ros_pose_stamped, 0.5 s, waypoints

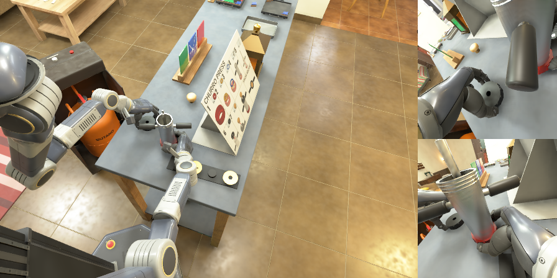R 351 340 19, -48 61 -63, 76 64 4, 59, tips 16 12 124, 24 87 128, 6 86 125, -10 43 56, -22 42 51. L 286 467 19, 0 0 -100, -93 -36 0, 64, tips 15 -5 124, 24 -85 125, 6 -84 125, -10 -40 66, -21 -39 60. Base. Camera 309 -202 874, 19 50 -84, 95 -31 3
right_pose: {position: {x: 0.3507, y: 0.3404, z: 0.0191}, orientation: {x: -0.373, y: -0.822, z: -0.197, w: 0.384}}
right_gripper: {position: 0.0592}
right_thumb: {thumb_x: 0.0161, thumb_y: 0.0123, thumb_z: 0.1244}
right_index: {index_x: 0.0239, index_y: 0.0872, index_z: 0.1275}
right_middle: {middle_x: 0.0063, middle_y: 0.0857, middle_z: 0.1254}
right_ring: {ring_x: -0.0102, ring_y: 0.0428, ring_z: 0.0560}
right_little: {little_x: -0.0219, little_y: 0.0416, little_z: 0.0508}
left_pose: {position: {x: 0.2857, y: 0.4673, z: 0.0194}, orientation: {x: 0.825, y: -0.565, z: 0.001, w: 0.000}}
left_gripper: {position: 0.0643}
left_thumb: {thumb_x: 0.0148, thumb_y: -0.0055, thumb_z: 0.1245}
left_index: {index_x: 0.0238, index_y: -0.0853, index_z: 0.1253}
left_middle: {middle_x: 0.0064, middle_y: -0.0843, middle_z: 0.1254}
left_ring: {ring_x: -0.0099, ring_y: -0.0399, ring_z: 0.0659}
left_little: {little_x: -0.0215, little_y: -0.0386, little_z: 0.0598}
base: {forward: 0.0000, left: 0.0000, turn_left: 0.000}

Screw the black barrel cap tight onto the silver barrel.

right_pose: {position: {x: 0.3510, y: 0.3405, z: 0.0193}, orientation: {x: -0.373, y: -0.821, z: -0.197, w: 0.384}}
right_gripper: {position: 0.0445}
right_thumb: {thumb_x: 0.0161, thumb_y: 0.0483, thumb_z: 0.1154}
right_index: {index_x: 0.0219, index_y: 0.0772, index_z: 0.1285}
right_middle: {middle_x: 0.0058, middle_y: 0.0579, middle_z: 0.1178}
right_ring: {ring_x: -0.0106, ring_y: 0.0423, ring_z: 0.0557}
right_little: {little_x: -0.0212, little_y: 0.0408, little_z: 0.0515}
left_pose: {position: {x: 0.2857, y: 0.4673, z: 0.0197}, orientation: {x: 0.825, y: -0.565, z: 0.001, w: 0.000}}
left_gripper: {position: 0.0450}
left_thumb: {thumb_x: 0.0167, thumb_y: -0.0347, thumb_z: 0.1214}
left_index: {index_x: 0.0230, index_y: -0.0714, index_z: 0.1244}
left_middle: {middle_x: 0.0063, middle_y: -0.0700, middle_z: 0.1228}
left_ring: {ring_x: -0.0099, ring_y: -0.0399, ring_z: 0.0630}
left_little: {little_x: -0.0204, little_y: -0.0396, little_z: 0.0578}
base: {forward: 0.0001, left: -0.0002, turn_left: 0.000}
